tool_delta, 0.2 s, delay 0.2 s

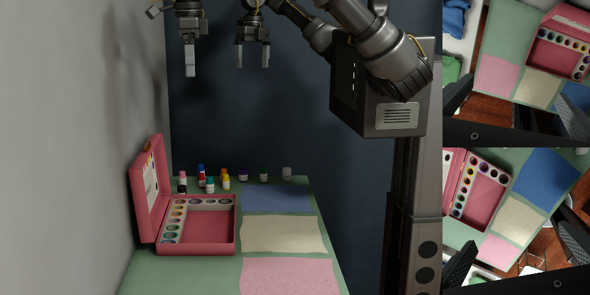R 97 221 1631, -3 99 -12, 76 10 64, 110. L -78 166 1188, 0 100 0, -6 0 100, 110. Camera 723, -1 30 96, 100 2 0

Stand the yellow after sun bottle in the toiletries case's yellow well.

R521484534506495564500 L500500500
